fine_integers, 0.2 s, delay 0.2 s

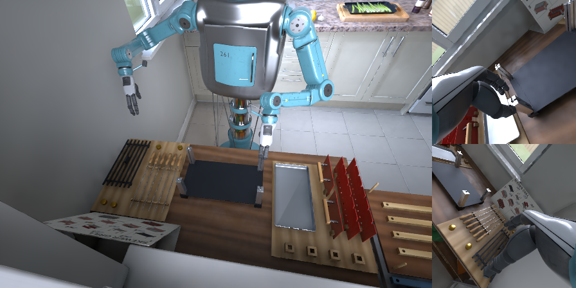R 386 -403 292, 0 0 -100, 90 43 0, 96, tips 15 -12 123, 21 106 124, 4 106 125. L 404 212 174, 0 -1 -100, -97 -23 0, 37, tips 15 -20 125, 24 -73 126, 6 -73 126. Base. Camera 996 273 921, -59 -28 -76, -34 94 -8
38591,-40305,29168,16821,26521,-22,9600,1505,-1204,12307,2118,10565,12424,408,10633,12532,40429,21198,17440,24519,-19445,127,3740,1467,-2029,12487,2363,-7259,12595,638,-7277,12553,0,0,0

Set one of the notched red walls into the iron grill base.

38596,-40308,29166,16834,26535,-43,9600,1500,-1198,12309,2123,10560,12426,402,10630,12534,40401,21205,20259,24519,-19442,99,3806,1471,-2021,12488,2361,-7320,12594,635,-7330,12550,5,-4,0
